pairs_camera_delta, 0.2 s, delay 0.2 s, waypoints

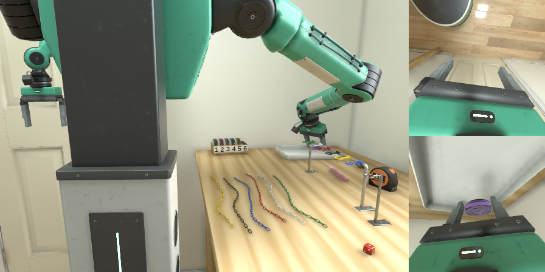R 519 49 1211, 36 84 42, -56 -17 81, 65. L -538 -44 889, 1 98 20, -100 1 -1, 110. Base. Camera 333, -1 -98 -20

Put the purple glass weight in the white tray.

R: position x=+4 y=+9 z=+5 rotation rx=+0.2 ry=-0.4 rz=-0.4 grip=-10 | L: position x=-1 y=+0 z=+0 rotation rx=+0.1 ry=+0.0 rz=-0.1 | base forward=+0 left=+0 turn_left=+0.0
